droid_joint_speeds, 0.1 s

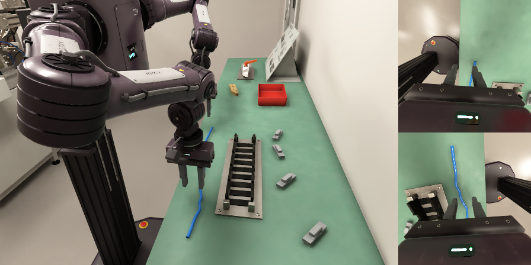R joints 81 59 -103 130 -77 -17 76, 319 -208 67, 0 0 -100, -99 12 0, 35. L joints 99 60 -126 138 -67 -17 69, 284 212 69, 0 0 -100, 100 -6 0, 35. Torso joints 806. Base. Camera 450 -732 524, -17 85 -49, 98 16 -6

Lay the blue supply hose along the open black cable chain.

[0.00, -0.02, 0.00, 0.02, -0.01, -0.01, 0.04, 0.68, 0.00, 0.04, -0.01, 0.02, 0.00, -0.02, -0.02, 0.68, 0.000, 0.063, -0.165, -0.11]
